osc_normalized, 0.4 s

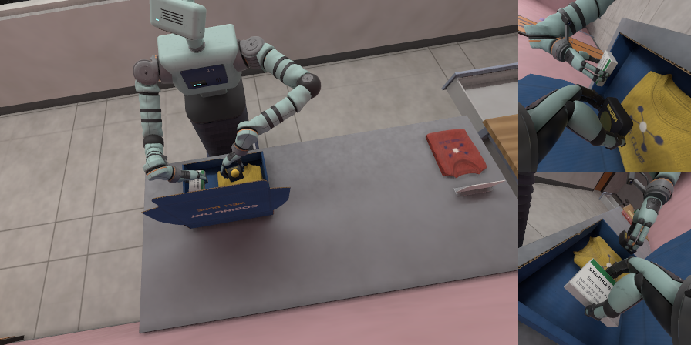R 529 -116 912, 0 0 -100, 7 100 0, 60, tips 13 6 105, 18 79 106, 4 79 105. L 536 56 947, 37 7 -93, -19 98 0, 55, tips 13 -3 105, 18 -70 105, 4 -71 105. Base. Camera 970 146 1889, -40 1 -92, 17 98 -6

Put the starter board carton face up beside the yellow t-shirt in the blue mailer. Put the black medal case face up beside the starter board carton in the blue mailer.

[-0.004, 0.048, -0.028, -0.001, 0.003, 0.114, -0.13, 0.000, 0.000, 0.000, 0.000, 0.000, 0.000, 0.000, 0.000, 0.000, 0.002, -0.003, 0.002, -0.003, 0.003, -0.017, -0.01, 0.000, 0.000, 0.000, 0.000, 0.000, 0.000, 0.000, 0.000, 0.000, 0.000, 0.000, 0.000]
